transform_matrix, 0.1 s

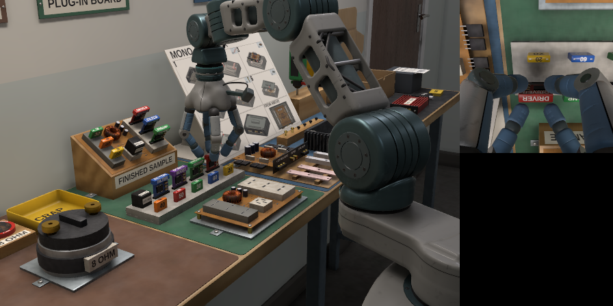R 622 -287 65, 0 0 -100, 78 63 0, 36, tips 0 -27 158, 27 0 157, 0 27 157, -27 0 157. Base. Camera 12 727 450, 46 -83 -32, -88 -48 -2
matrix: -0.631 0.776 -0.001 0.622 0.776 0.631 0.003 -0.287 0.003 0.001 -1.000 0.065; gripper: 0.036; thumb: 0.000 -0.027 0.158; index: 0.027 0.000 0.157; middle: 0.000 0.027 0.157; ring: -0.027 0.000 0.157
base: 0.000 0.000 0.000

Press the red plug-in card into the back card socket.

matrix: -0.631 0.776 0.002 0.622 0.776 0.631 0.002 -0.287 0.000 0.003 -1.000 0.060; thumb: 0.000 -0.028 0.158; index: 0.027 0.000 0.158; middle: 0.000 0.028 0.158; ring: -0.028 0.000 0.158
